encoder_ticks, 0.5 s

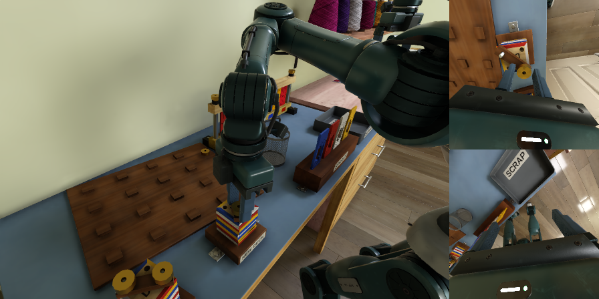R joints 113 35 -86 104 -67 102 -108, 400 -116 302, 0 0 -100, 0 -100 0, 110. L joints 102 16 92 137 -94 -78 127, 87 488 122, 0 0 -100, -99 -15 0, 37. Torso joints 409. Base. Camera -196 607 439, 81 -25 -53, -29 -96 2
3338,2442,1073,3228,1289,3208,824,110,3209,2226,3098,3606,979,1163,3488,37,409,0,0,2048

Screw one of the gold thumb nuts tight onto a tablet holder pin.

3338,2442,1073,3228,1289,3208,824,110,3195,2226,3096,3606,984,1150,3886,17,409,0,0,2048
